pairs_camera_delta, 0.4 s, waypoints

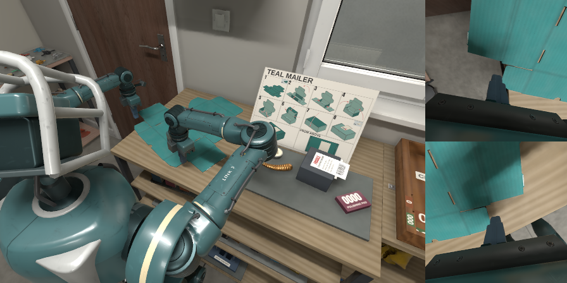R -114 70 887, 2 73 68, 65 50 -56, 0. L -371 -126 1108, 2 73 68, 66 50 -56, 0. Base. Camera 701, -2 -73 -69

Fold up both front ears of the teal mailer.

R: position x=-1 y=+8 z=+9 rotation rx=+0.0 ry=+0.0 rz=+0.0 | L: position x=+2 y=+12 z=+13 rotation rx=+0.0 ry=+0.1 rz=+0.0 | base forward=+0 left=+0 turn_left=+0.0
